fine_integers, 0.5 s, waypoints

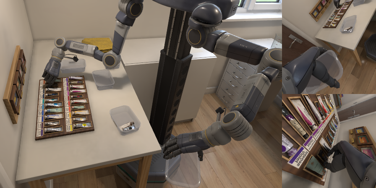R 488 -432 31, 46 -25 -85, 53 85 4, 12, tips 15 28 124, 15 65 126, 6 44 74, -10 41 65, -22 38 59. L 424 419 153, 0 0 -100, -50 87 0, 96, tips 16 17 121, 21 -113 120, 4 -108 124, -12 -110 121, -28 -104 102. Base. Camera 919 578 804, -61 -48 -63, -67 74 9
48757,-43242,3140,7261,24941,-1536,1168,1517,2804,12420,1539,6543,12550,648,4401,7362,-974,4051,6546,-2152,3842,5891,42444,41851,15333,-8083,30344,5,9600,1615,1655,12118,2142,-11303,12037,429,-10769,12407,-1183,-10998,12087,-2769,-10444,10216,0,0,0

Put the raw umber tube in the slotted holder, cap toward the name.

46814,-42028,3358,6881,25142,-1879,1421,1521,2640,12419,1535,6728,12478,641,4422,7301,-979,4049,6549,-2148,3942,5979,42453,41840,15334,-8083,30343,1,9600,1107,-1541,12417,2095,-8003,12739,435,-9563,12523,-1040,-9396,12489,-2803,-10292,10340,-8,21,-2
